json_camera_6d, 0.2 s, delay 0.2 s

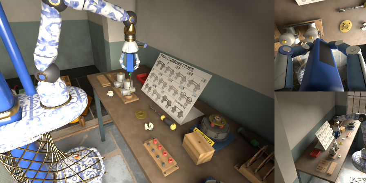R -39 -145 865, -1 86 52, -18 51 -84, 40, tips 0 -26 144, 25 15 145, -26 15 145. Base. Camera 1410, 2 -85 -52
{"arm": {"position": [-0.039, -0.145, 0.865], "rotation": [0.984, 0.101, -0.150, -0.180, 0.508, -0.842], "gripper": 0.040, "thumb": [0.000, -0.026, 0.144], "index": [0.025, 0.015, 0.145], "middle": [-0.026, 0.015, 0.145]}, "base": [0.000, 0.000, 0.000]}

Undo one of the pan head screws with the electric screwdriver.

{"arm": {"position": [-0.039, -0.138, 0.870], "rotation": [0.984, 0.104, -0.146, -0.179, 0.507, -0.843], "gripper": 0.025, "thumb": [0.000, 0.002, 0.129], "index": [-0.012, -0.007, 0.119], "middle": [0.013, -0.007, 0.118]}, "base": [0.000, 0.000, 0.000]}
